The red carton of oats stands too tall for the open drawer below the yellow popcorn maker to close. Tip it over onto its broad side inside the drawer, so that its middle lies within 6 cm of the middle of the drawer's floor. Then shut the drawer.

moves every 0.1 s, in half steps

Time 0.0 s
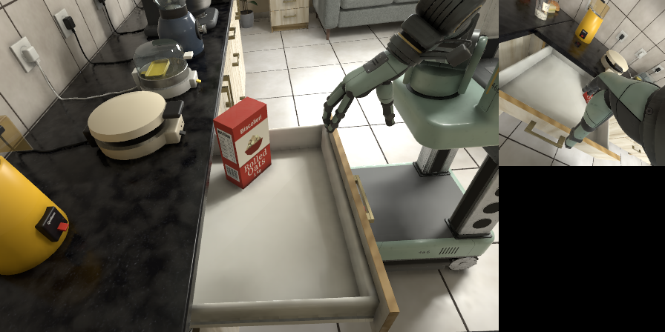C544 R547594369500600500400500501096t515488623i521606624m504606625r487607622e587555391

R499498502
R488498508500504500500
R473498517500508500500
R450496531499516502500
R427496546499524502500
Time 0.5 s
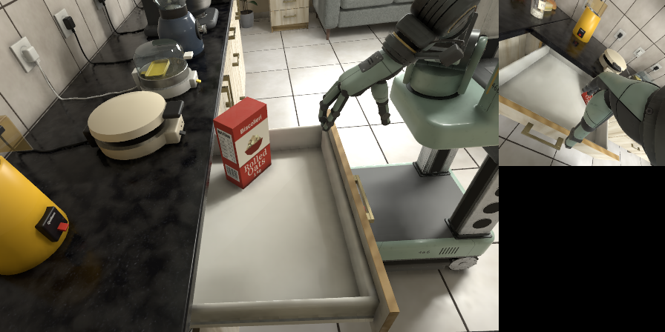C544 R544594371500600500400500504096t515488623i521606624m504606625r487607622e585555391

R407494559501530503500
R389494569501532503500
R380494576500534504500
R377496579500534504500
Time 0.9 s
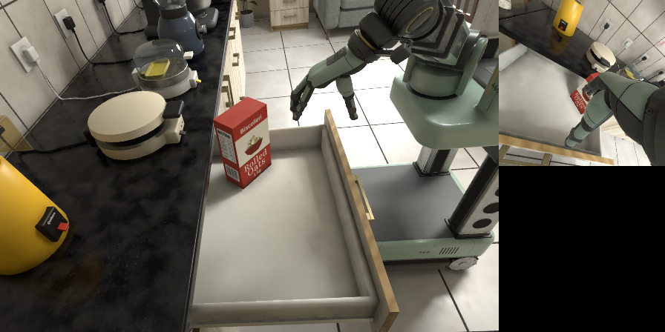C544 R529593380499600500402499520096t515488623i521606624m504606625r487607622e572554394

R377498579500536504500
R375502578503536503500
R375504578503536503500
R375506578502536505500
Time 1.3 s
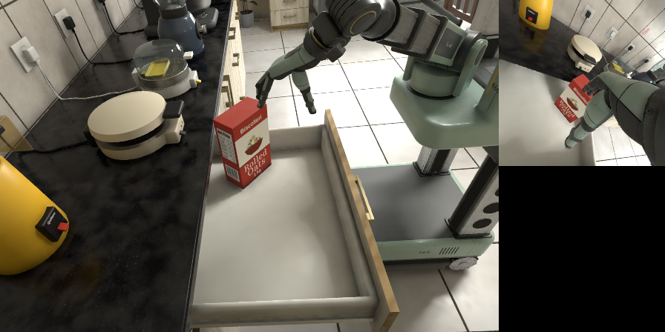C544 R510593392497600501408497539096t515488623i521606624m504606625r487607622e555554399

R379510578502538505500
R385514574502538505500
R398516564503538503500
R416518552503534503500
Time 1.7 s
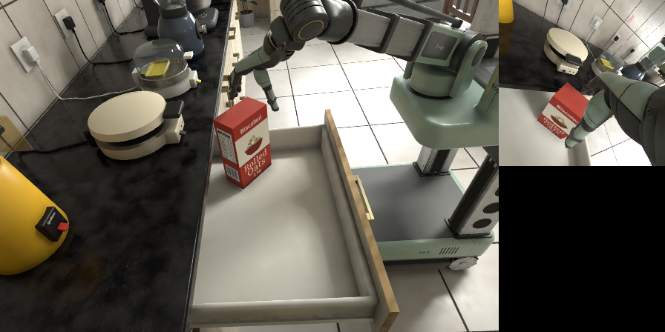C544 R492595403496600503417495556096t515488623i521606624m504606625r487607622e538555402

R436518539503528503500
R453516530501520503500
R470514520501512503500
hold
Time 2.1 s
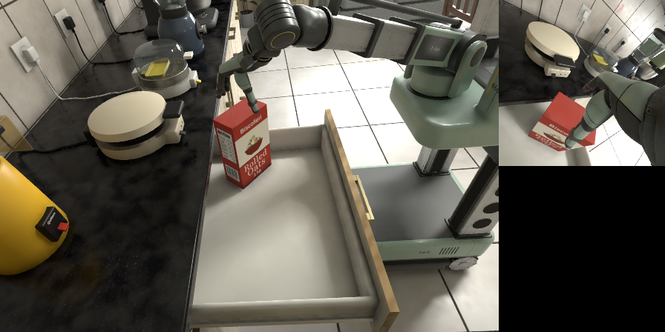C544 R483598408495600504426493566096t515488623i521606624m504606625r487607622e529558403

hold
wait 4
R499498502
R499496502
hold
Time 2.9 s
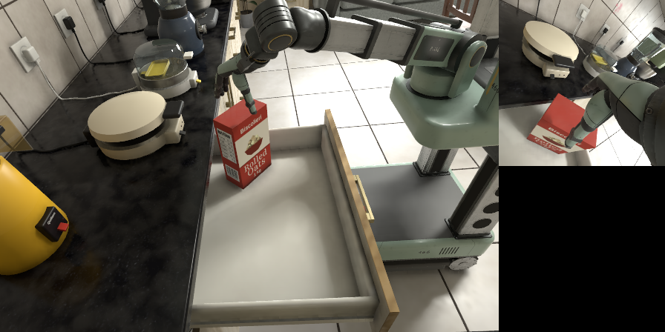C544 R482598409494600505426493567096t515488623i521606624m504606625r487607622e528558403

hold
hold
R499504502
R502524501t500503501i500497501m500496500r500496500
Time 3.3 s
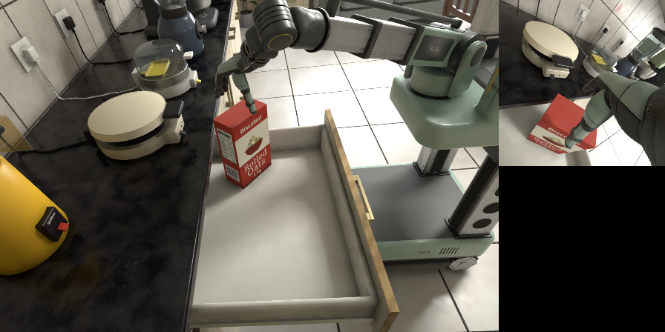C544 R482598409494600505426493567096t515488623i521606624m504606625r487607622e528558403

R503548499t500505501i500495501m500495500r500495500
R503564499m500495500r500495500
R502570501t500504500i500495500m500495500r500495500
R502560501t500506500i500495500m500495500r500495500
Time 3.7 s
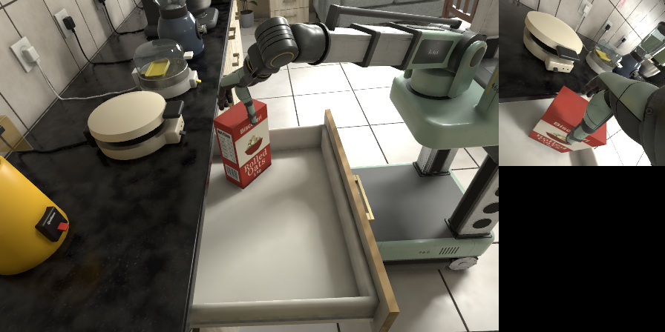C544 R483606409494600505426493567091t515494624i521599625m504600625r488600622e529565403

R501550503t500506500i500495500m500495500r500495500
R499530502t500506500i500495500m500495500r500495500
R499516502t500506500i500495500m500495500r500495500
Rt500506500i500495500m500495500r500495500
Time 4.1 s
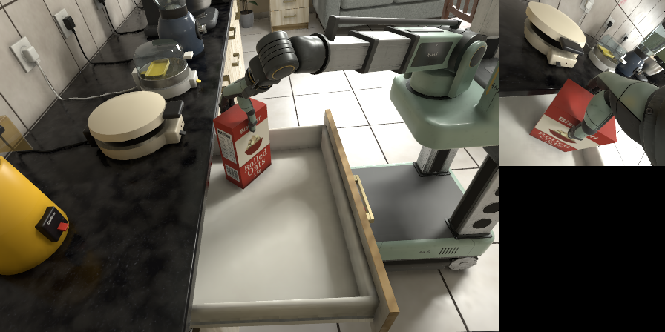C544 R483613409494600505426493567075t515502624i521591625m504593625r488593622e529571403

Rt500506500i500495500m500495500r500495500
Rt500501500i500495500m500495500r500495500
Ri500495500m500495500r500495500
Ri500495500m500495500r500495500
Ri500495500m500495500r500495500
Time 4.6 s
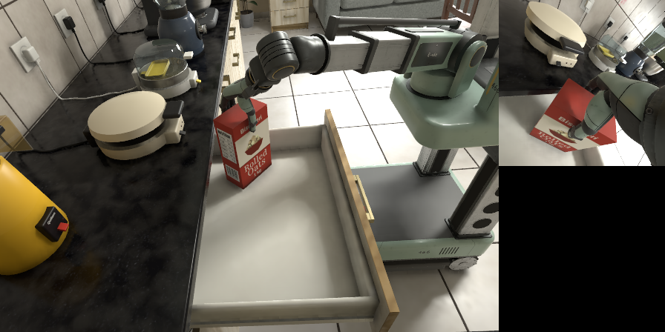C544 R483613409494600505426493567068t515502624i521585625m504585625r488585622e529571403

Ri500501500m500495500r500495500
Rt500508501i500497500m500499500r500499500
Rt500520500i500491499m500497499r500498500
Rt501530498i500485499m500493499r500497500
R500494500t501532496i500483498m500491498r500495500
R500488500i499482498m500490498
R500482500
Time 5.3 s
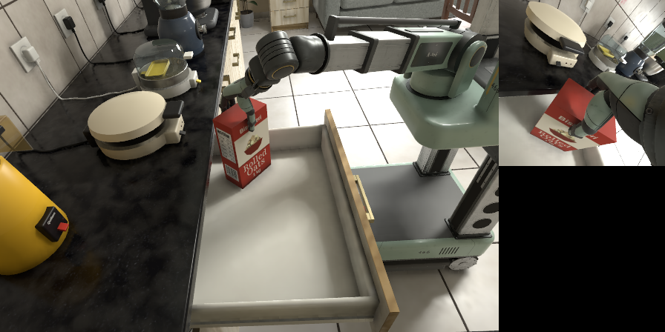C544 R483613409495600505426493567065t515505624i521584625m504585625r487585622e529571403

R499476502500502500500
Ri500482498
hold
R501480503
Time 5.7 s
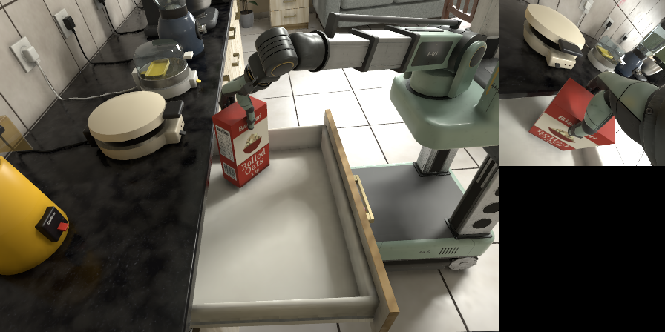C544 R483611409495600505427493568065t516505625i521584625m504584625r487584622e529569403

hold
hold
R499490502
R501492498
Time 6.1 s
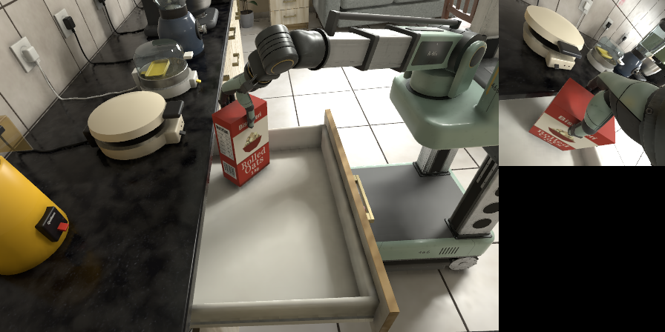C544 R483610409495600505427493568065t516505625i521584625m504584625r487584622e529568403

R504492484500504500500t499530496r501495499
R510492465500508500500
R515492437500516500500
R521492411500520500500
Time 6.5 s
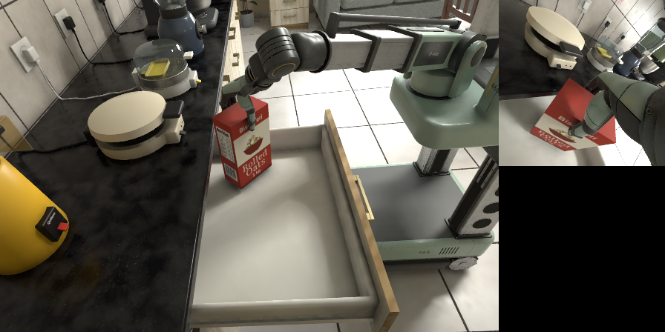C544 R484610404495600505429493570065t516505624i521584625m504584625r488584622e529568398

R525492391498526499500
R529492378499528497500
R531492372497532497500
R528490373493532495500
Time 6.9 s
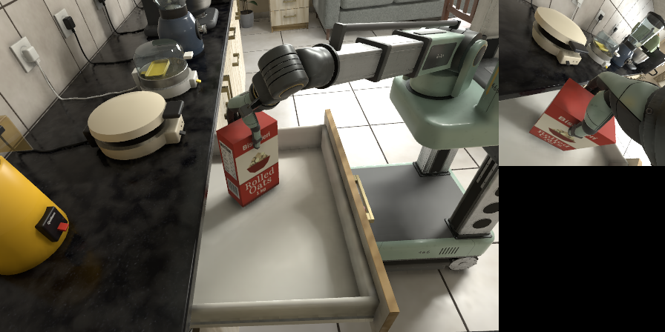C544 R488610387496600505440493580065t515505624i521584625m504584625r488584622e529568380

R523486386483532489500
R515484405472532484500
R508484428463528478500
R503484450457526478500
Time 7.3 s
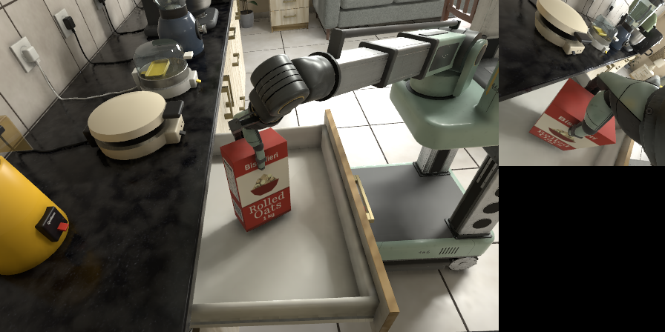C544 R491610371501600497453503588065t515505624i521584625m504584625r488584622e524563366

R501488466455520477500
R501492477453518478500
R499498482450512479500
R498504488448510479500
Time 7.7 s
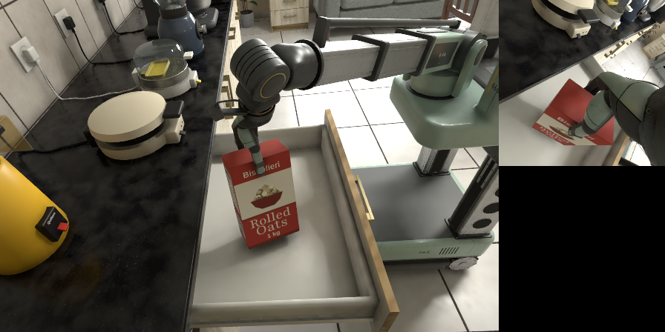C544 R492609364510596474465528589065t515505624i521584625m504584625r488584622e518559370

R495508496446506480500
R493512506446504480500t498530496
R491516518446502480500
R486520529446500480500
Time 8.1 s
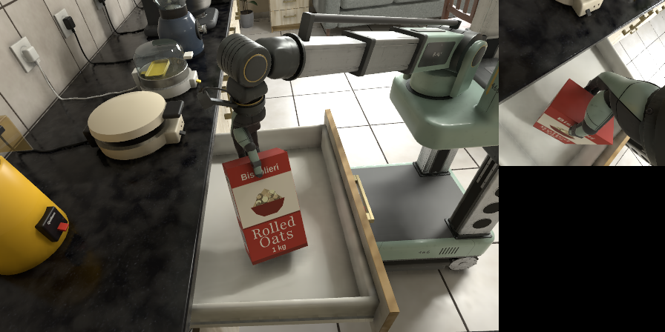C544 R491612362519582446473557577065t514506624i521585625m504585625r488585621e513561383

R482528543446500480500
R481534553445500482500
R480540559447500482500
R479542561450500484500t501528497i500480498m501488499
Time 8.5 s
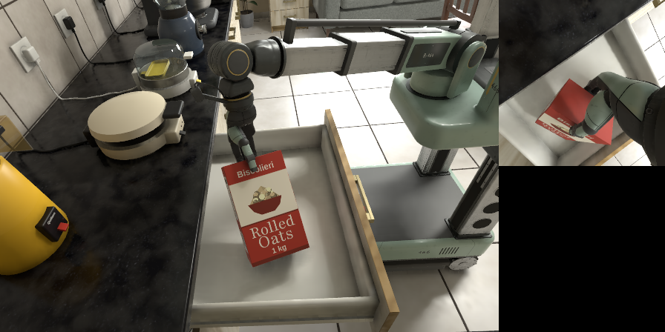C544 R489616366526565429479576562065t514506624i521586625m504586625r488585621e507569401

R482544555459500485500
R485542548468500489500
R488540540
R490538535486500497500
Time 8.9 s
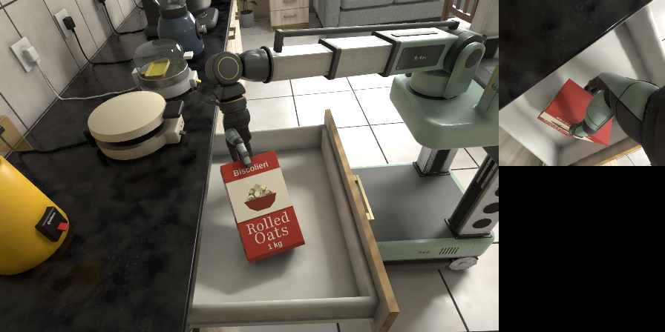C544 R486623373529548417484588545066t515506624i521587625m504587625r488586621e502580414

R492534531
R492528525
R495520517
hold
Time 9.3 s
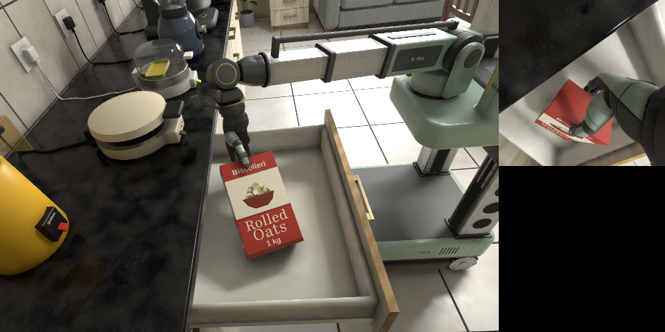C544 R485628378530543415485590541065t515506624i521585625m505585626r488585621e501585420

hold
hold
hold
Rt499500500i500499500m500499500r500499500
Rt498490500i500499500m500499500r500499500
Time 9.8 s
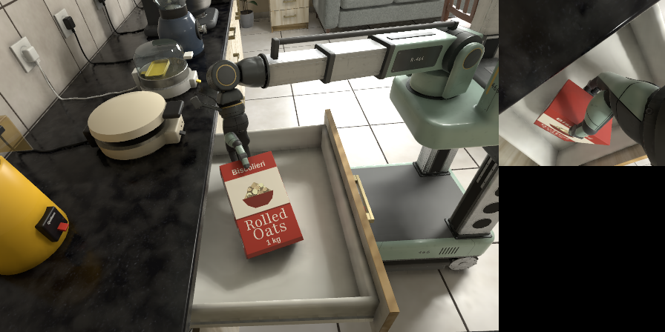C544 R485629379530543415486590540068t514504624i521586625m505586626r488585621e501586420

Rt497486499i500499500m500499500r500499500
Rt497485498i500499500m500499500r500499500
R500498500t498485496r500499500
Rt498484494r500499500
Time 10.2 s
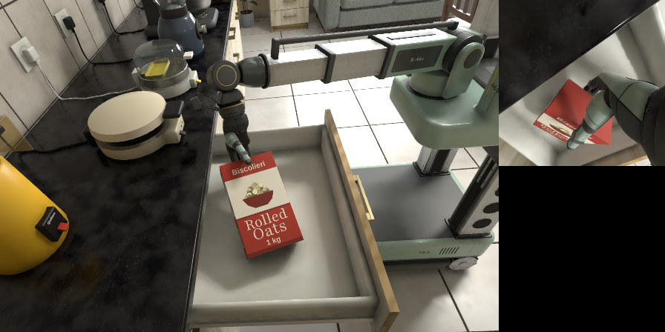C544 R485629378530544415485590541088t511484621i521587625m505587626r488586622e501586420

Rt499489495r500499500
Ri500499500
hold
Rt500499500
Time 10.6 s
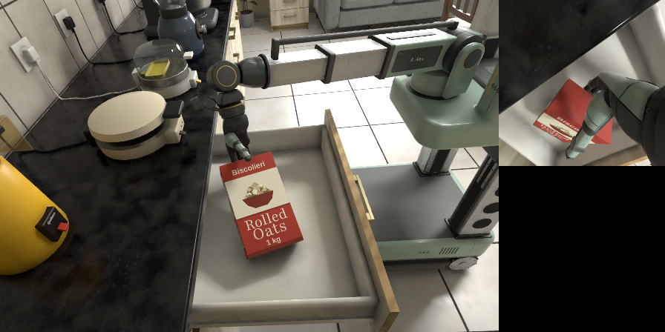C544 R485630378530544415485590541096t510476618i521588625m505587626r488587622e501586420

Rt500501501i500499500
hold
Rt500497498
Ri500499500
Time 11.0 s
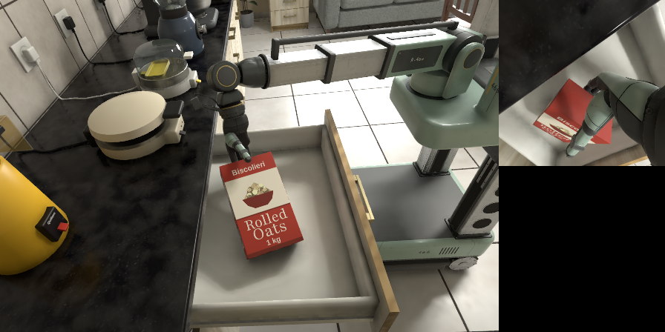C544 R485630378530544415485590541095t510478618i521588625m505588626r488587622e501586420

R500500504
R498512510504500502500t500501501
R495530517508500501500t500502502i500499500
R493548523512500503500t500501501
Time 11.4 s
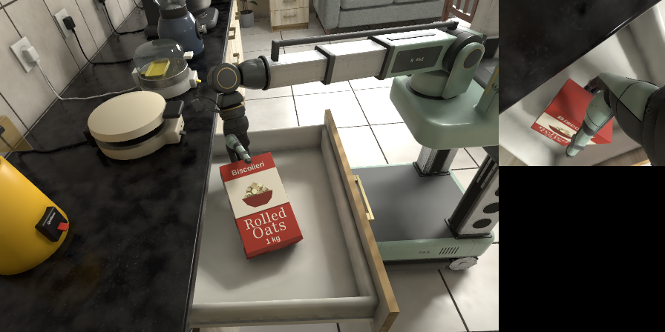C544 R485631379530545416485589542095t510478619i521588625m505588626r488587622e501587420

R491560527516500504500t500498499
R492562525515500506500
R493558521515500506500
R493552517i500499500
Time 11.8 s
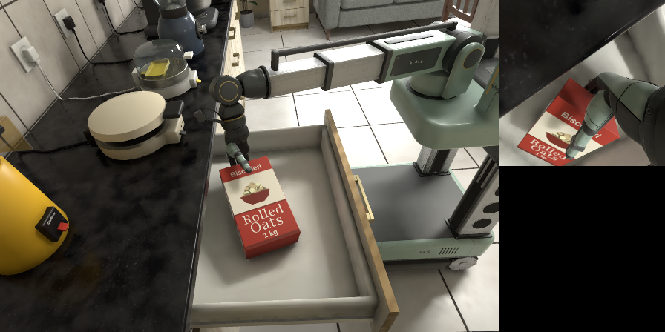C544 R483641383529552419482586549096t510477618i522589625m505587626r488587622e501593420

R495546517m500499500
R491534522m500499500r500499500
R490522530i500498500
R487510538
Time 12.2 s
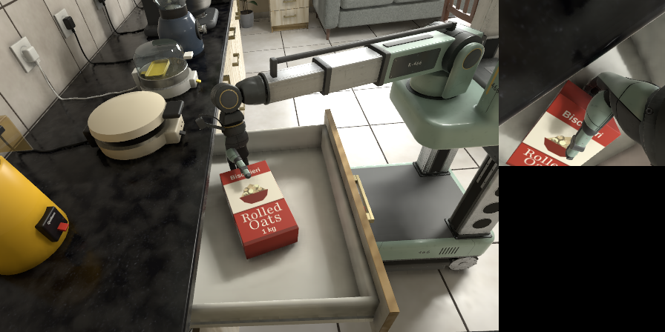C544 R482648386528554420482584550096t510476618i522590625m505586626r488588622e500599422

R487498542i500499500
R488484539
R490474530
R495476517r500498500
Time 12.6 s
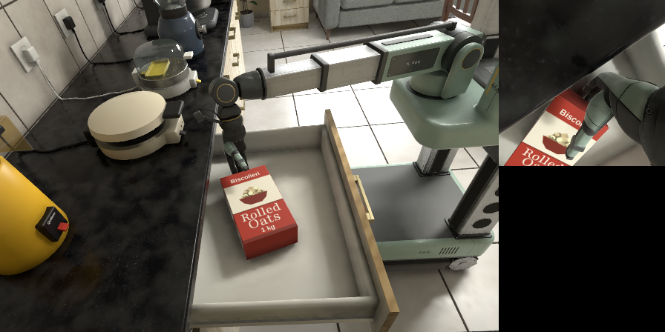C544 R480646392528554421482584551096t510476618i522589625m505586626r488586622e499598426

Rt500501501
Rt500502501
hold
R499498502
hold
R499496502
R499480502
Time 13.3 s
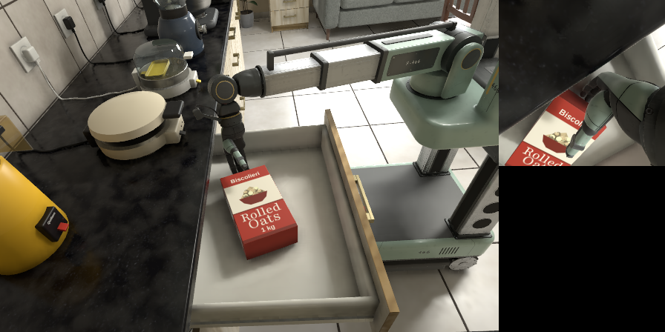C544 R480646392528554421482584551094t510478619i522589625m505585626r488585622e498596427

R502456501
R508424497503502503500
R518400488505504509500
R537390474511508522500
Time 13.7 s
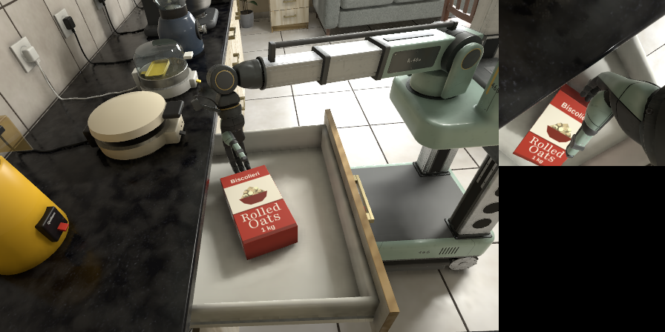C544 R481637392527556421481583552094t510478619i522589625m505585626r488585622e500589426

R557390461513512531500
R576404447518516540500
R591420438518518544500
R601436429518518544500
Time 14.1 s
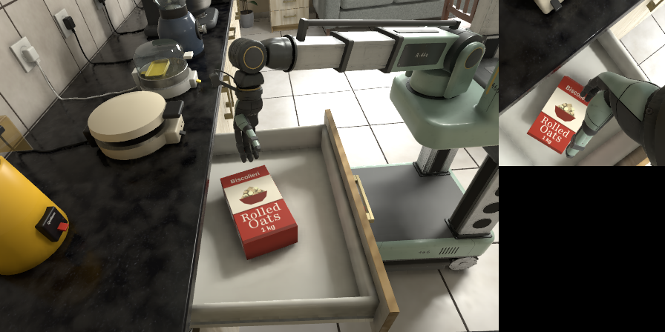C544 R490622385510566425471574561094t510478619i522589625m505585626r488585622e519575417

R607450425518518546500
R608462421518518546500
R610470418520518547500
R610478416520518545500
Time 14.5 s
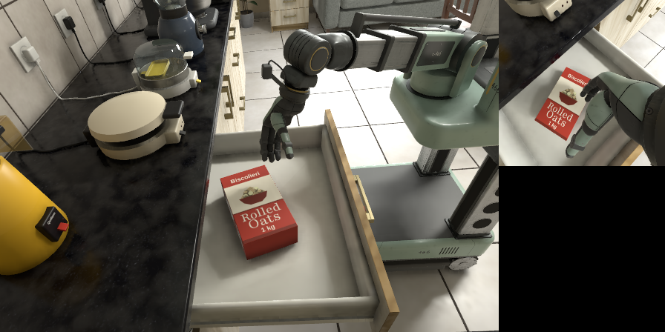C544 R504616375489572432462560570094t510478619i522589625m505585626r488585622e546571402

R612484416520518545500
R612490416518518544500
R612496416518518544500
R613502415518516544500
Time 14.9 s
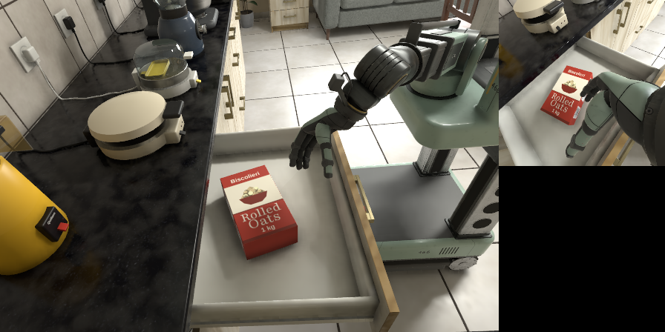C544 R520614362465574443457541580094t510478619i522589625m505585626r488585622e572575386

R615506411517516542500
R617508410513512531500
R620508409507508520500
R622512409
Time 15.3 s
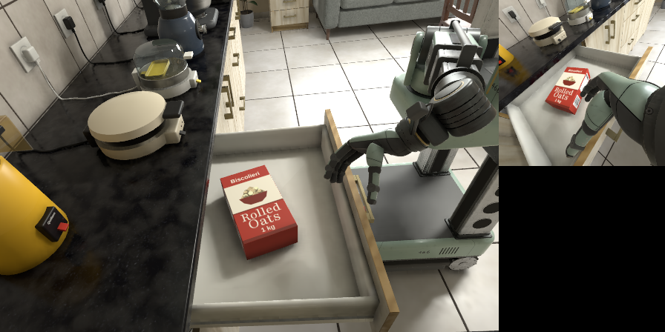C544 R539615347444569454457524587094t510478619i522589625m505585626r488585622e592581369

R621520411
R615536415
R606554422
R578576441
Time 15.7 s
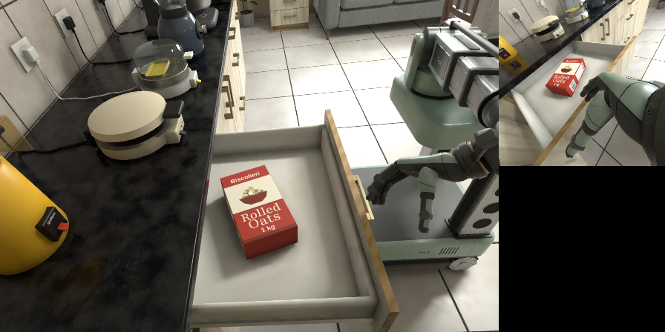C544 R558619333442568454457522587094t510478619i522589625m505585626r488585622e608586357

R550592462
R523596481
R508588492
R494576498
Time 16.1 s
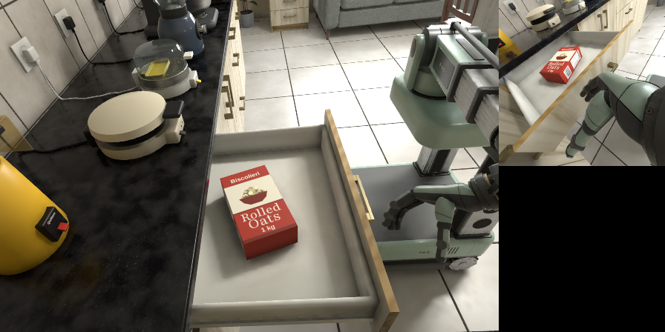C544 R564634328443568454457523587094t510478619i522589625m505585626r488585622e613597352

R486564503
R473548502
R462532502
R454518503
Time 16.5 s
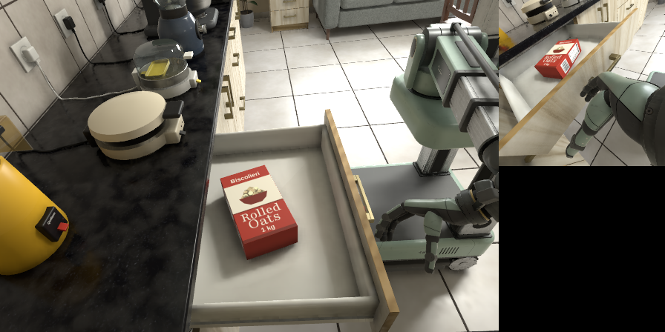C544 R562642328443568454457523587094t510478619i522589625m505585626r488585622e610605352

R447508502
R440502503
R430498502i500501500
R409498501i501502500
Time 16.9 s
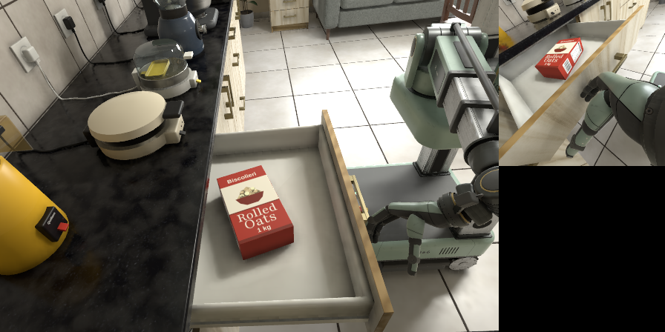C544 R553644328443568454457523587093t510478619i520587625m505585626r488585622e604605352

R392498501i501501500
R372498501
R357498502i501501500
R346498501
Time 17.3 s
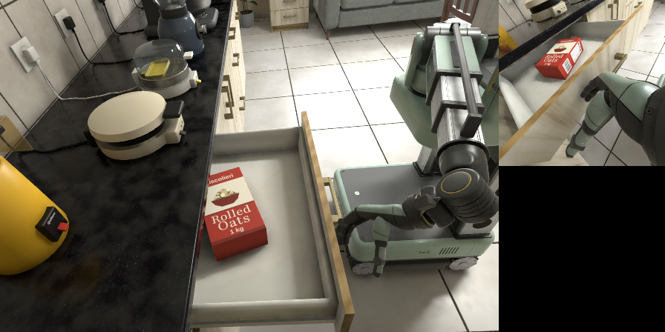C544 R536644328443569454457523588093t510478619i520587624m505585626r488585622e589605351

R341498502i501501500
R340498501
R341498502i501500500
R341498502
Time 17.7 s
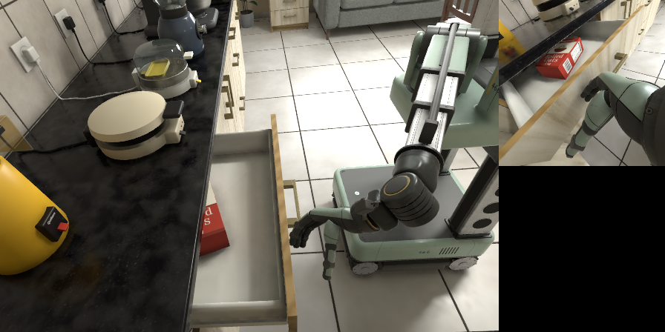C544 R512644328443569454457523587093t510478619i519587624m505585626r488585622e568605349

R343498502i501500500
R352498502i501500500
R363500502i500501500
R380498502i500501500
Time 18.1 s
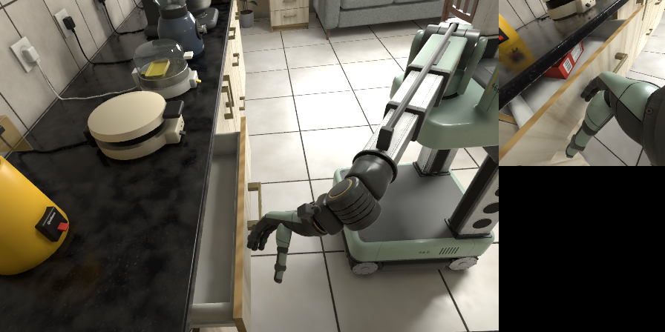C544 R489644328443568454457523587093t510478619i519586624m505585626r488585622e547605348

R397500503
R412498503i501500500
R426498502i501501500
R436498502
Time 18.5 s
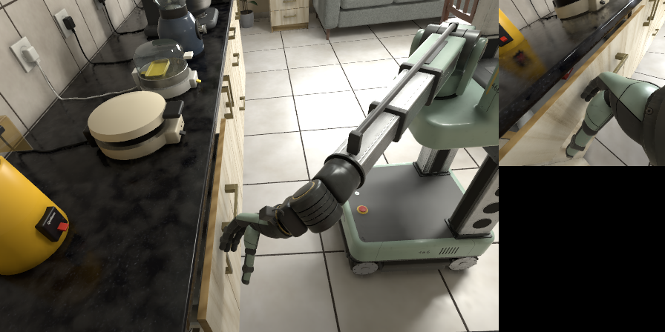C544 R474644328443568454457523587093t510478619i519585624m505585626r488585622e534605347

R445498501
R455498503
R464498503
R476498501
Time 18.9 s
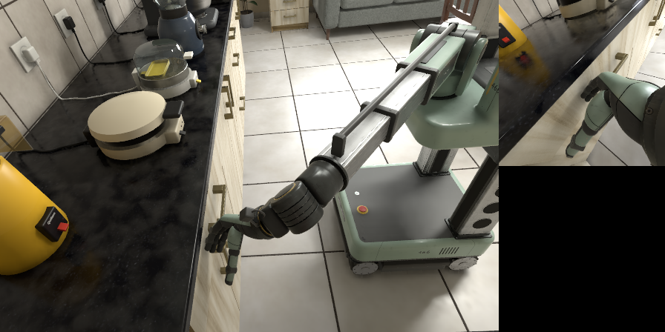C544 R467644328443568454457523587093t510478619i519586624m505585626r488585622e527605347

hold
hold
hold
hold
R516498502t505516506i502512501m499514499r500514500
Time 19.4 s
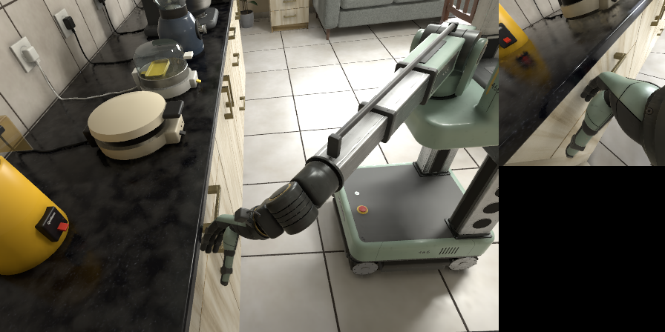C544 R465644328443568454457523587093t510478619i519587624m505585626r488585622e526605347

R536496502t505513505i502515501m499517499
R566490503t504506503m500517499r500514500
R588482502i500506500r500511500
R601468501i500505499
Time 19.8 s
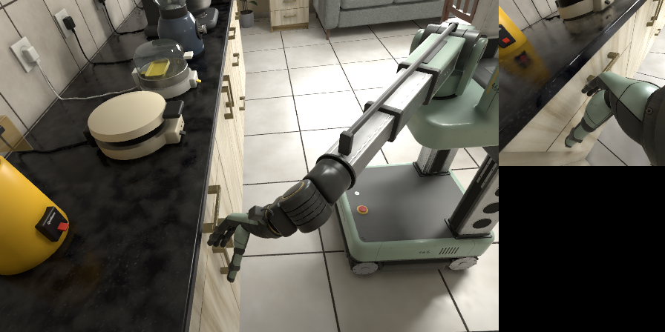C544 R473643328443568454457523587096t515488623i521603625m504605625r488603622e533604347

R601458501
R591448501m500501500
R575448503
R556454501
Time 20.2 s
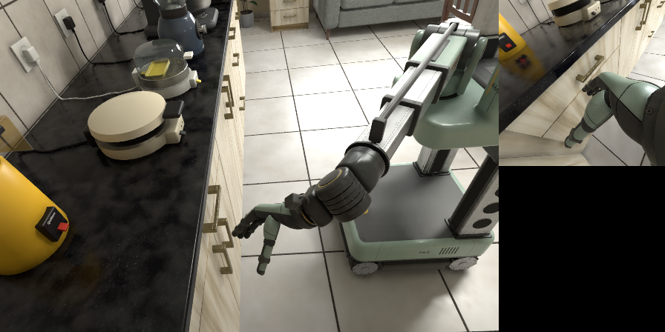C544 R488636328443568454457523587096t515488623i521606624m504606625r488607622e546599348

R538462503
R523476501
hold
hold
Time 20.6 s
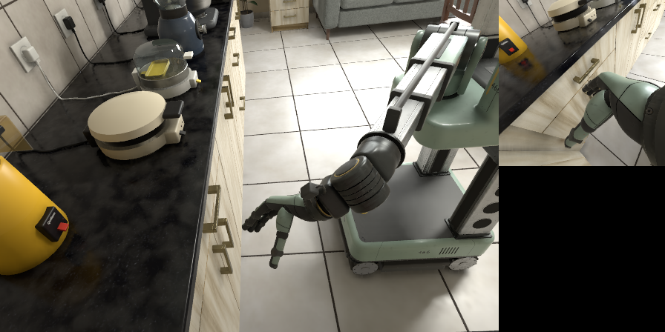C544 R493632328443568454457523587096t515488623i521606624m504606625r488607622e551595348

hold
hold
hold
hold
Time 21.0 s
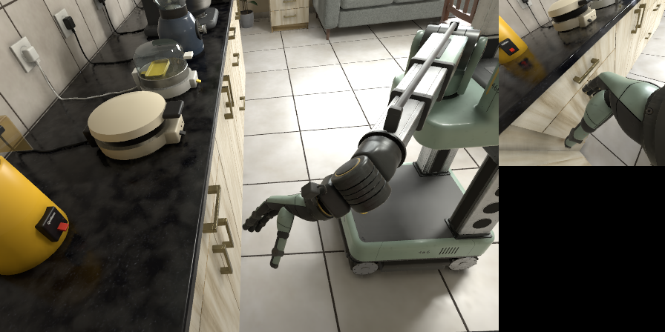C544 R493631328443568454457523587096t515488623i521606624m504606625r488607622e551595348

hold
hold
hold
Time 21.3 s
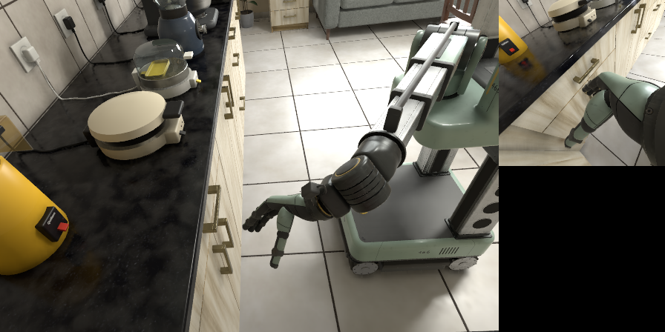C544 R493631328443568454457523587096t515488623i521606624m504606625r488607622e551595348

hold
hold
hold
hold
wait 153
done
